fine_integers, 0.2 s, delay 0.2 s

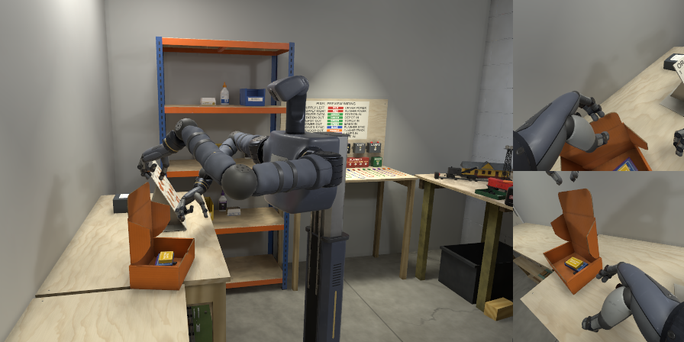R 370 -226 125, -1 66 -75, 100 2 0, 80, tips 15 -1 125, 24 94 126, 7 94 125, -10 40 66, -22 39 59. L 538 -109 329, 1 -31 -95, -87 47 -16, 28, tips 15 -25 125, 24 -68 125, 6 -69 125, -10 -40 66, -22 -39 60. Base. Camera 768 1199 607, -42 -89 -20, -91 42 1
36962,-22585,12470,-17830,-18142,-6762,7983,1482,-63,12468,2358,9408,12585,655,9433,12517,-983,4024,6608,-2152,3884,5944,53843,-10855,32865,14832,-25651,4067,2782,1522,-2548,12465,2388,-6789,12519,614,-6872,12523,-981,-4042,6598,-2153,-3912,5995,0,0,0

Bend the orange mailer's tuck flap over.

45763,-24542,10784,-17680,-18098,-6819,7960,1488,-56,12470,2358,9423,12583,653,9482,12518,-992,4097,6542,-2132,3883,5949,54586,-12559,32550,14724,-25662,4338,2780,1533,-2532,12468,2381,-6833,12586,609,-6790,12588,-984,-4045,6568,-2132,-3915,6008,5,-2,2
